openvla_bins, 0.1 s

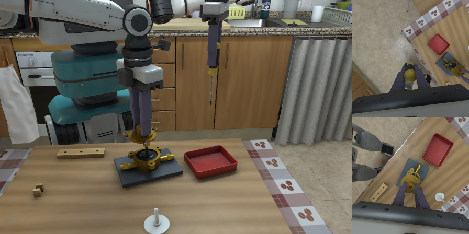R -85 27 723, 0 90 44, 63 35 -70, 26. L 113 -172 866, -1 90 44, -35 41 -84, 28. Base. Camera 484, 0 -89 -45

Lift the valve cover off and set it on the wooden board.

113 127 134 128 134 131 45 128 128 128 128 128 128 0 128 128 128
